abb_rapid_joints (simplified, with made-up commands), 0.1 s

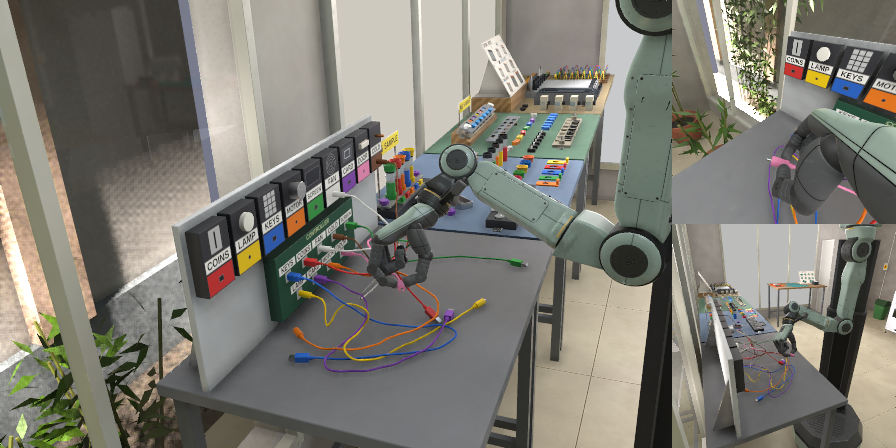R joints 55 -5 120 39 -91 -13, 430 -206 1001, 18 42 -89, 92 -40 0, 0, tips 22 41 129, 25 67 131, 8 55 75, -14 52 67. Torso joints 778. Base. Camera 825 768 1550, -26 -89 -36, -95 31 -8
MoveAbsJ [54.8,-4.7,120.3,38.6,-91.0,-12.7], v10, fine, tool0;
g_MoveTo 0.4;
Set_thumb [21.8,41.1,129.3];
Set_index [24.7,66.7,131.0];
Set_middle [8.3,54.6,75.4];
Set_ring [-13.5,51.5,66.9];
Set_torso [777.8];
Set_base [0.0,0.0,0.0];

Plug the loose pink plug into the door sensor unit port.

MoveAbsJ [55.1,-4.7,120.6,38.5,-91.1,-12.3], v20, fine, tool0;
g_MoveTo 0.5;
Set_thumb [23.7,52.5,124.0];
Set_index [26.9,55.6,124.8];
Set_middle [8.3,54.5,75.5];
Set_ring [-13.6,51.5,67.0];
Set_base [0.2,0.0,0.0];
